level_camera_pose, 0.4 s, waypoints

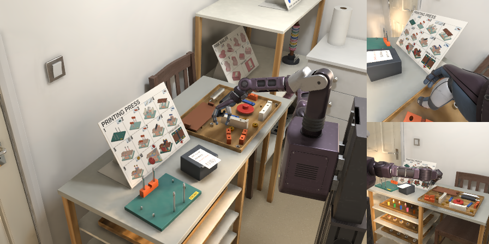R 178 1045 1586, -7 90 -43, -99 -1 14, 30, tips 13 18 105, 20 61 106, 5 61 105, -9 34 55, -18 33 50. Base. Camera 1153, 0 55 84, 100 0 0
R544761647493590457401499514030t500500500i500500500m500500500r500500500l500500500 B500500500

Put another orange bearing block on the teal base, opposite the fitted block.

R555771658497591458400500507031i500501500l499500500
